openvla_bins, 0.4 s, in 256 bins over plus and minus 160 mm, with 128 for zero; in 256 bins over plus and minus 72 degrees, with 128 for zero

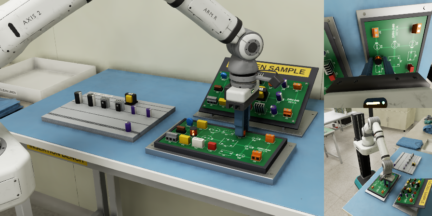R 207 53 1138, 4 92 38, -51 35 -78, 29. Base. Camera 553, -5 -92 -39

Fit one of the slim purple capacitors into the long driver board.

102 98 123 128 128 128 66 128 128 128
